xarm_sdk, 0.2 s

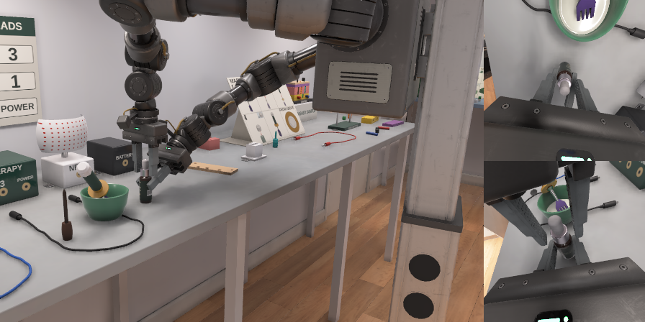R 550 162 50, 17 84 -52, 98 -20 0, 30. L 550 164 87, 0 0 -100, 99 -17 0, 42. Base. Camera -108 1044 403, 40 -88 -26, -91 -42 4
right.set_servo_cartesian([549.7, 161.7, 50.3, 179.9, -58.6, 78.7])
right.set_gripper_position(230)
left.set_servo_cartesian([550.0, 164.5, 87.2, -180.0, 0.1, 80.3])
left.set_gripper_position(324)
base.move(0.0, 0.0, 0.0)

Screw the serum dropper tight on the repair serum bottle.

right.set_servo_cartesian([549.8, 161.6, 50.2, 179.8, -58.6, 78.7])
right.set_gripper_position(0)
left.set_servo_cartesian([549.6, 164.4, 86.8, -179.9, 0.1, 107.8])
